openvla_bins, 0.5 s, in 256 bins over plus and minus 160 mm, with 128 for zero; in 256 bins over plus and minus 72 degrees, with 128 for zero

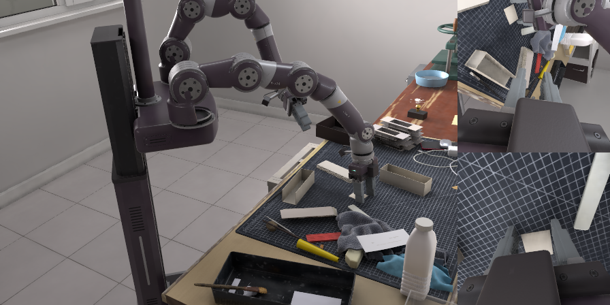R 444 139 1540, 16 92 35, -74 35 -57, 51. L 259 -94 1588, 40 82 -41, -5 -43 -90, 25. Camera 858, -7 -89 -45

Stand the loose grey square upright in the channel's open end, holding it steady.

128 128 128 128 128 128 111 128 128 128 128 128 128 67
